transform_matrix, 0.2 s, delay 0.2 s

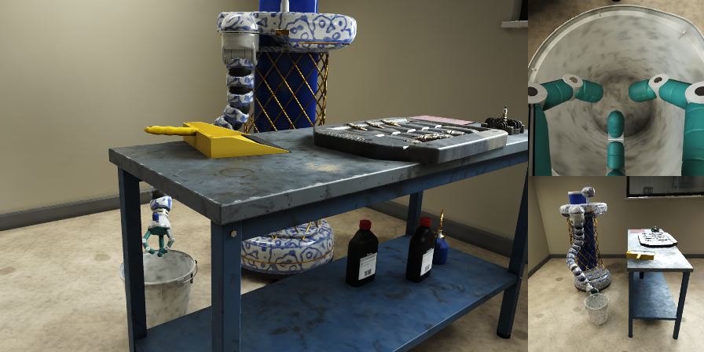R 690 -392 301, 68 18 -71, -18 -90 -40, 29, tips 0 -23 132, 20 11 133, -20 11 132. Camera 2146 178 1031, -96 -12 -26, -13 99 3
matrix: 0.710 -0.184 0.680 0.690 -0.401 -0.899 0.176 -0.392 0.579 -0.397 -0.712 0.301; gripper: 0.029; thumb: 0.000 -0.023 0.132; index: 0.020 0.011 0.133; middle: -0.020 0.011 0.132

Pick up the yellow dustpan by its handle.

matrix: 0.713 -0.171 0.679 0.704 -0.411 -0.888 0.208 -0.388 0.568 -0.427 -0.704 0.330; gripper: 0.060; thumb: 0.000 -0.037 0.140; index: 0.034 0.019 0.141; middle: -0.034 0.019 0.140
